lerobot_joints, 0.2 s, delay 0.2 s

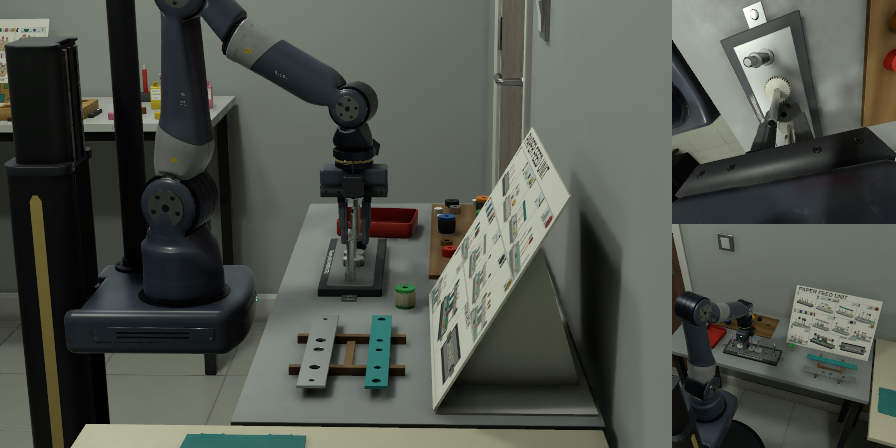R joints 12 11 108 0 62 78, 371 -67 48, 0 0 -100, 100 -1 0, 24. Torso joints 340. Base. Camera 464 -1880 570, -7 96 -27, 100 6 -2
{"j1.pos": 12.2, "j2.pos": 10.6, "j3.pos": 108.0, "j4.pos": 0.0, "j5.pos": 61.6, "j6.pos": 78.2, "grip.pos": 22, "t1.pos": 340.2, "forward.pos": 0.0, "left.pos": 0.0, "turn_left.pos": 0.0}

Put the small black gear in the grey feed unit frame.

{"j1.pos": 12.3, "j2.pos": 11.1, "j3.pos": 108.5, "j4.pos": 0.0, "j5.pos": 60.5, "j6.pos": 78.2, "grip.pos": 0, "t1.pos": 340.2, "forward.pos": 0.2, "left.pos": -0.1, "turn_left.pos": 0.0}
